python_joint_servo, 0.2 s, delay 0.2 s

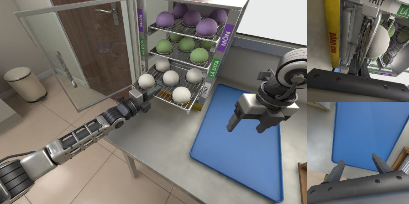R joints 63 65 -65 123 -99 96 55, 361 -260 133, 0 0 -100, 0 -100 0, 79. L joints 26 27 -51 90 30 4 96, 545 10 111, 72 -70 4, -3 2 100, 5. Torso joints 397. Base. Head 3 47. Camera 120 4 490, 68 4 -73, 5 -100 0
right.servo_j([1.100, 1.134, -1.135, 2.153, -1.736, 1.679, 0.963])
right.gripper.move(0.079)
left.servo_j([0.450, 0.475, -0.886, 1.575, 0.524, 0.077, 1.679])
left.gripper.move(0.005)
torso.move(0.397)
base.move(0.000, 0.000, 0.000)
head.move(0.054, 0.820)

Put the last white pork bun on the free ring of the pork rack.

right.servo_j([1.099, 1.135, -1.134, 2.155, -1.736, 1.678, 0.963])
left.servo_j([0.693, 0.318, -1.037, 1.226, 0.553, 0.191, 1.752])
left.gripper.move(0.000)
head.move(0.052, 0.820)
